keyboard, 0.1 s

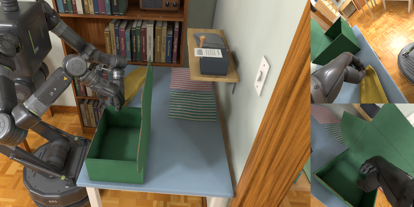R -166 621 768, 0 100 0, 99 0 11, 30, tips 15 24 124, 21 69 125, 4 70 125, -12 70 122, -28 72 109. L -200 827 1035, 0 100 2, 6 -2 100, 0, tips 16 -45 121, 20 -59 125, 4 -58 124, -12 -55 122, -28 -57 109. Base. Camera 1623, 1 62 78, 100 -1 0

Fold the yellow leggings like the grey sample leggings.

L> a1 r5 w1 k1
